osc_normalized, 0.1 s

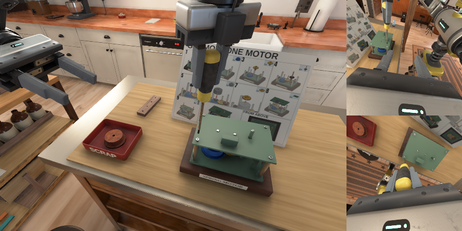R 402 53 313, 3 2 -100, 61 -79 0, 29. L 303 266 314, -1 -94 -35, -100 1 0, 59. Base. Head 18 41. Camera 120 26 461, 72 24 -66, 31 -95 0

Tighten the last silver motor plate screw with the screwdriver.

[0.000, 0.000, -0.051, 0.002, -0.007, 0.050, 0.66, 0.000, 0.000, 0.000, 0.000, 0.000, 0.000, -0.07, 0.000, 0.000, 0.000, 0.000, 0.000]
